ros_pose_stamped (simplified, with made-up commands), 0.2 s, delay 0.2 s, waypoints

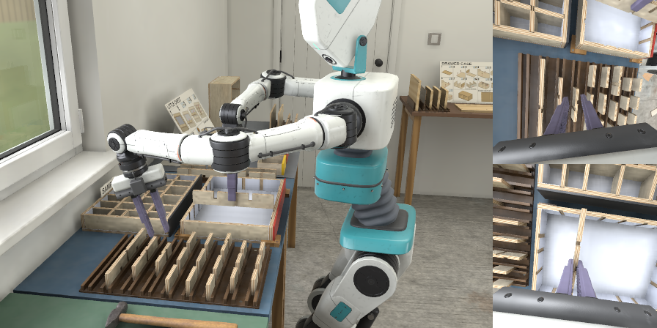R 381 128 91, 0 1 -100, 19 -98 -1, 9. L 475 417 93, -25 -12 -96, -87 -41 28, 30. Base. Camera -151 1438 666, 33 -89 -32, -94 -35 0
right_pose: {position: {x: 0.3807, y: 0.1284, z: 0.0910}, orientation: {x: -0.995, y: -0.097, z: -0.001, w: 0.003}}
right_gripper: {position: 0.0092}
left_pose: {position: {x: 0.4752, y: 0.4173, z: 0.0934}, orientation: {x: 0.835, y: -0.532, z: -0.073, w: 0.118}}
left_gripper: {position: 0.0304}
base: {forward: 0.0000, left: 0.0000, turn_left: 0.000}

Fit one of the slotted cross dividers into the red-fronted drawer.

right_pose: {position: {x: 0.3806, y: 0.1285, z: 0.0911}, orientation: {x: -0.995, y: -0.098, z: 0.000, w: 0.004}}
right_gripper: {position: 0.0000}
left_pose: {position: {x: 0.5338, y: 0.4605, z: 0.0934}, orientation: {x: 0.788, y: -0.615, z: -0.015, w: 0.022}}
